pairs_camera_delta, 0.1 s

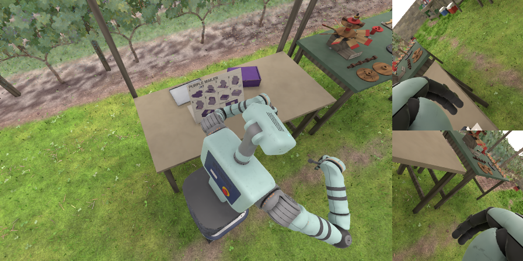R 668 187 1026, 3 52 85, 68 -63 37, 44, tips 13 11 105, 17 67 105, 4 68 105. L 465 -85 1201, 3 52 85, -96 25 -12, 44, tips 12 -11 105, 18 -67 105, 4 -67 105. Base. Camera 1964, -3 -53 -85

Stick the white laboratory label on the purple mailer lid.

R: position x=+0 y=+0 z=+0 rotation rx=+0.0 ry=+0.0 rz=+0.0 grip=+1 thumb thumb_x=+0 thumb_y=+0 thumb_z=+0 index index_x=+1 index_y=+0 index_z=+0 middle middle_x=+0 middle_y=+1 middle_z=+0 | L: position x=+1 y=-2 z=+1 rotation rx=+2.0 ry=+3.4 rz=+12.5 grip=+1 thumb thumb_x=+0 thumb_y=+0 thumb_z=+0 index index_x=+0 index_y=+0 index_z=+0 middle middle_x=+0 middle_y=+0 middle_z=+0 | base forward=+0 left=+0 turn_left=+0.0
